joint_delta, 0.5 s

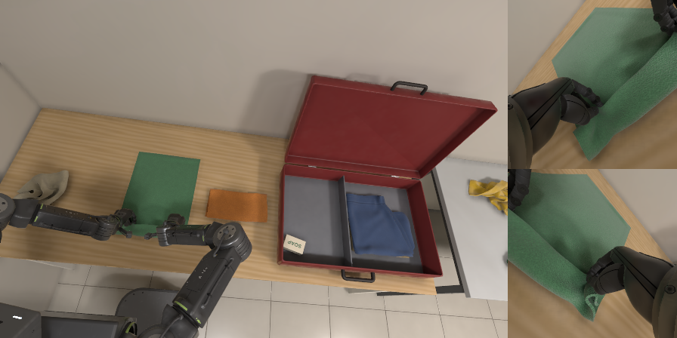R joints 77 31 -125 105 29 -56 102, 452 -102 804, -14 -1 -99, 99 7 -14, 0, tips 15 43 100, 16 51 106, 3 44 102, -10 42 102, -23 44 92. L joints 80 26 -127 104 31 -55 106, 451 80 804, -14 1 -99, -99 8 14, 0, tips 14 -42 101, 25 -45 105, 2 -48 106, -11 -41 102, -23 -43 92. Torso joints 787. Base. Camera 181 -328 1965, 45 -7 -89, 7 -99 12

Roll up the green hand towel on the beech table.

R480507504510422478539500t499490503i501498499m500507502r500507500l500507500 L470511519508424466524500t499509502i493497499m502498498r500491500l500491500
